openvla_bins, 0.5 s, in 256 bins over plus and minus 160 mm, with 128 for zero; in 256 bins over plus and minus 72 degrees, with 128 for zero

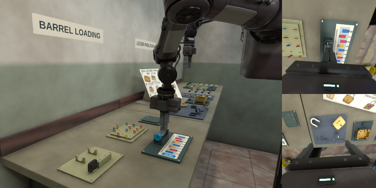R 293 -174 1146, -2 98 19, 43 -16 89, 110. L 91 131 717, -3 98 19, 90 11 -43, 2. Base. Camera 325, 3 -98 -19

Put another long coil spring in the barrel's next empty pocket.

128 128 128 128 128 128 255 128 126 127 128 128 128 30 128 128 128
